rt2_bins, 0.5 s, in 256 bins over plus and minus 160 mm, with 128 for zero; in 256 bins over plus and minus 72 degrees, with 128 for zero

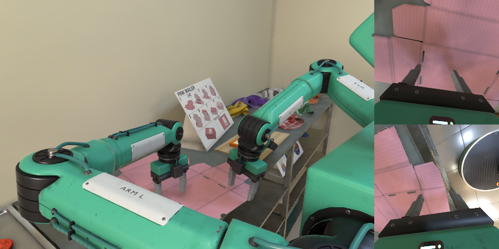R 453 -103 36, 16 4 -99, -99 6 -15, 70. L 592 67 30, -1 1 -100, 0 -100 -1, 80. Base. Camera 19 463 501, 73 -60 -33, -65 -76 -4

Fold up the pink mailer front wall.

0 131 130 115 137 101 141 93 128 127 107 128 128 128 70 128 128 128
